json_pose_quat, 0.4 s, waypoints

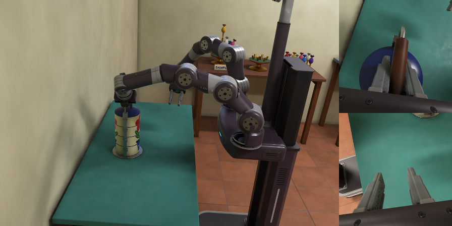R 375 -334 153, 14 67 -73, 99 -17 4, 42. L 596 -33 255, 0 -70 -72, -100 -2 1, 22. Base. Camera 365 1375 877, 2 -91 -42, -100 -4 5
{"right": {"position": [0.375, -0.334, 0.153], "rotation": [0.222, -0.706, -0.606, -0.291], "gripper": 0.042}, "left": {"position": [0.596, -0.033, 0.255], "rotation": [0.268, 0.661, -0.648, 0.266], "gripper": 0.022}, "base": [0.000, 0.000, 0.000]}

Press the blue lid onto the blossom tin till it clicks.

{"right": {"position": [0.375, -0.334, 0.152], "rotation": [0.222, -0.706, -0.606, -0.292]}, "left": {"position": [0.595, -0.025, 0.272], "rotation": [0.269, 0.659, -0.648, 0.272], "gripper": 0.042}, "base": [0.000, 0.000, -0.001]}
